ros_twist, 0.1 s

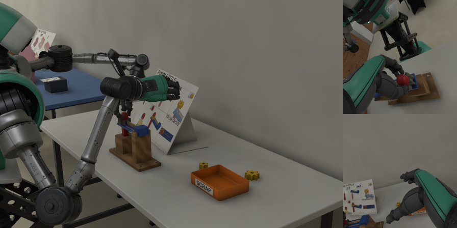R 477 -226 1130, 34 79 -51, 94 -25 24, 96, tips 15 -12 123, 21 106 124, 4 106 125, -13 107 122, -28 104 102. L 511 203 931, 1 0 -100, 92 39 1, 29, tips 15 -24 125, 24 -69 125, 6 -67 125, -10 -40 66, -21 -39 59. Base. Camera -16 -1459 1484, 38 87 -31, 91 -41 -2

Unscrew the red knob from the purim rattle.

right_twist: {linear: {x: 0.000, y: 0.000, z: 0.000}, angular: {x: 0.00, y: 0.00, z: 0.00}}
right_gripper: {position: 0.096}
right_thumb: {thumb_x: 0.000, thumb_y: 0.000, thumb_z: 0.000}
right_index: {index_x: 0.000, index_y: 0.000, index_z: 0.000}
right_middle: {middle_x: 0.000, middle_y: 0.000, middle_z: 0.000}
right_ring: {ring_x: 0.000, ring_y: 0.000, ring_z: 0.000}
right_little: {little_x: 0.000, little_y: 0.000, little_z: 0.000}
left_twist: {linear: {x: -0.004, y: -0.002, z: -0.002}, angular: {x: -0.05, y: 0.00, z: -0.25}}
left_gripper: {position: 0.023}
left_thumb: {thumb_x: 0.001, thumb_y: 0.049, thumb_z: 0.001}
left_index: {index_x: 0.000, index_y: 0.018, index_z: 0.000}
left_middle: {middle_x: 0.000, middle_y: 0.018, middle_z: 0.001}
left_ring: {ring_x: 0.000, ring_y: 0.000, ring_z: 0.000}
left_little: {little_x: 0.000, little_y: 0.000, little_z: 0.000}
cmd_vel: {linear: {x: 0.000, y: 0.000}, angular: {z: 0.00}}
